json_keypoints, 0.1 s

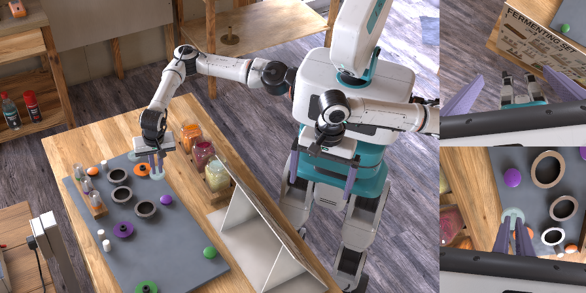R 335 -546 97, -13 -11 -98, 62 -79 1, 11. L 440 18 375, 0 0 -100, 0 -100 0, 128. Base. Camera 1362 165 1374, -66 -30 -69, -41 91 -1
{"right": {"points": [351.4, -532.1, 214.9, 325.7, -533.2, 96.7, 344.9, -557.8, 96.8]}, "left": {"points": [440.5, 17.6, 494.6, 440.6, -56.4, 374.6, 440.4, 91.6, 374.6]}, "base": [0.0, 0.0, 0.000]}

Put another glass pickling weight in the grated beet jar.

{"right": {"points": [322.5, -511.8, 250.5, 299.4, -514.2, 132.3, 310.0, -531.4, 132.3]}, "left": {"points": [440.1, 17.7, 494.7, 440.3, -56.3, 374.7, 440.1, 91.7, 374.6]}}
